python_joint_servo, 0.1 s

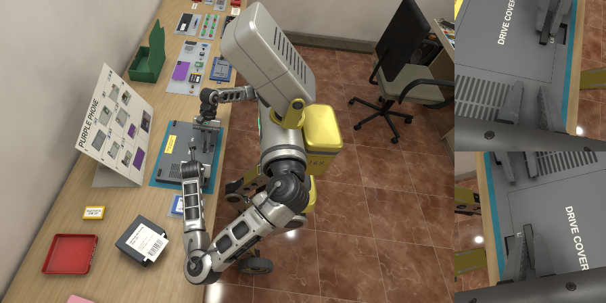R joints 0 40 -15 135 -115 91 -39, 289 -136 44, 5 53 -85, 100 -9 0, 11. L joints 53 35 -78 121 -112 61 -17, 306 -27 44, -5 -59 -81, -100 10 0, 22. Torso joints 392. Base. Camera 236 531 951, -4 -58 -82, -100 -2 6
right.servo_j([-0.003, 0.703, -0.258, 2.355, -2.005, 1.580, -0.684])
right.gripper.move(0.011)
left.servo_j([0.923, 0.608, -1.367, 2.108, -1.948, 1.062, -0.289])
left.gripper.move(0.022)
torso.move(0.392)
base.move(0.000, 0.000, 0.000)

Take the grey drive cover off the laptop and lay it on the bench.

right.servo_j([0.006, 0.704, -0.255, 2.364, -1.995, 1.591, -0.673])
right.gripper.move(0.000)
left.servo_j([0.921, 0.607, -1.371, 2.106, -1.955, 1.062, -0.287])
